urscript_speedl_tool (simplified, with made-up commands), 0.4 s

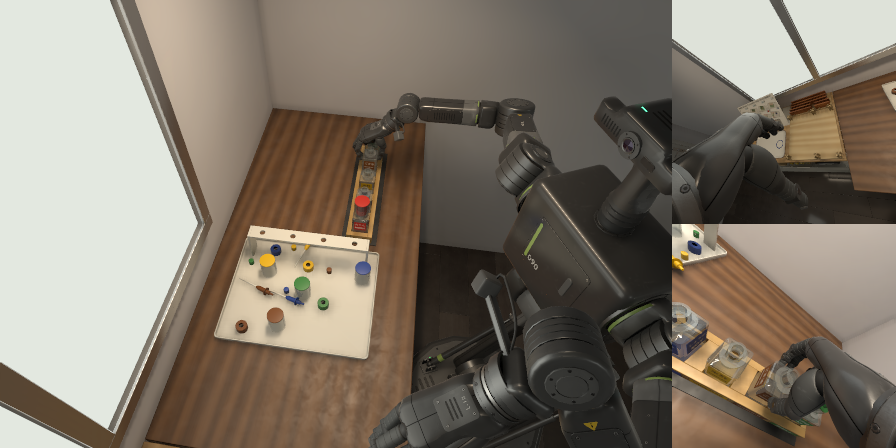R 112 1049 1106, 0 100 0, -99 0 15, 45, tips 15 14 125, 24 74 126, 6 73 126, -11 42 56, -22 42 51. L 106 593 140, 0 100 0, 96 0 28, 96, tips 15 12 123, 21 -106 124, 4 -106 125, -13 -107 122, -28 -104 102. Base. Camera 1154, 0 79 61, 100 0 0

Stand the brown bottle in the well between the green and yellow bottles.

right: speedl(in_tool([0.000, 0.000, 0.022, 0.00, 0.00, 0.00]), a=5)
right: rq_move(176)
right: set_thumb([0.000, 0.000, 0.000])
right: set_index([0.000, 0.000, 0.000])
right: set_middle([0.000, 0.000, 0.000])
right: set_ring([0.000, 0.000, 0.000])
right: set_little([0.000, 0.000, 0.000])
left: speedl(in_tool([0.000, 0.000, 0.000, 0.00, 0.00, 0.00]), a=5)
left: rq_move(0)
left: set_thumb([0.000, 0.000, 0.000])
left: set_index([0.000, 0.000, 0.000])
left: set_middle([0.000, 0.000, 0.000])
left: set_ring([0.000, 0.000, 0.000])
left: set_little([0.000, 0.000, 0.000])
set_base([0.000, 0.000, 0.000])
